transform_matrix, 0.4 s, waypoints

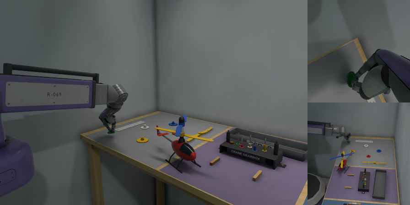R 627 136 44, 37 2 -93, -6 100 0, 0, tips 16 39 121, 16 62 122, 6 33 80, -8 29 70, -16 31 61. Base. Camera -100 -628 399, 80 56 -22, 57 -82 -3
matrix: -0.926 -0.061 0.372 0.627 -0.057 0.998 0.021 0.136 -0.372 -0.002 -0.928 0.044; gripper: 0.000; thumb: 0.016 0.039 0.121; index: 0.016 0.062 0.122; middle: 0.006 0.033 0.080; ring: -0.008 0.029 0.070; little: -0.016 0.031 0.061
base: 0.000 0.000 0.000

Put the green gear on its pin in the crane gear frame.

matrix: -0.902 0.219 0.373 0.687 0.205 0.976 -0.078 0.066 -0.381 0.006 -0.925 0.071; thumb: 0.016 0.048 0.119; index: 0.017 0.055 0.121; middle: 0.006 0.032 0.075; ring: -0.008 0.028 0.066; little: -0.016 0.031 0.059
